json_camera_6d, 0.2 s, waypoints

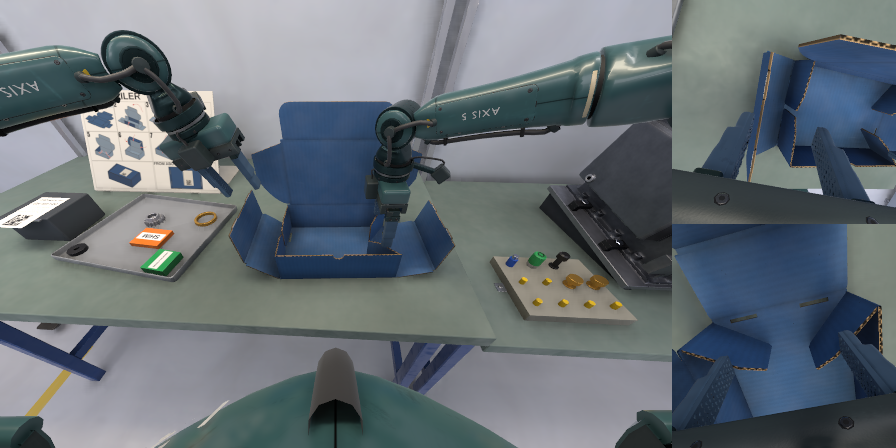R 101 1 489, 1 75 66, 1 66 -75, 94. L -185 -74 433, 29 59 75, 96 -21 -20, 53. Base. Head 0 41. Camera 406, 0 -75 -66
{"right": {"position": [0.101, 0.001, 0.489], "rotation": [1.000, -0.015, 0.005, 0.013, 0.660, -0.751], "gripper": 0.094}, "left": {"position": [-0.185, -0.074, 0.433], "rotation": [-0.041, -0.779, 0.626, 0.957, -0.212, -0.200], "gripper": 0.053}, "base": [0.000, 0.000, 0.000], "head": [-0.001, 0.720]}

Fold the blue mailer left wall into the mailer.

{"right": {"position": [0.101, 0.007, 0.494], "rotation": [1.000, -0.015, 0.005, 0.014, 0.657, -0.754], "gripper": 0.095}, "left": {"position": [-0.185, -0.072, 0.435], "rotation": [-0.039, -0.774, 0.632, 0.957, -0.212, -0.201], "gripper": 0.053}, "base": [0.000, 0.000, 0.000], "head": [-0.003, 0.720]}
